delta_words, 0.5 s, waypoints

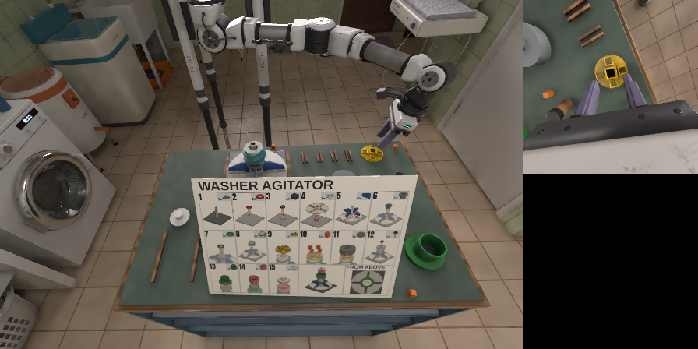R 351 545 559, -25 97 6, 24 0 97, 41. Base. Camera 627, -5 78 62, 100 7 0

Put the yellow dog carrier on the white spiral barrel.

R left 10 down 44 away 1 tipaway 0 B500500500
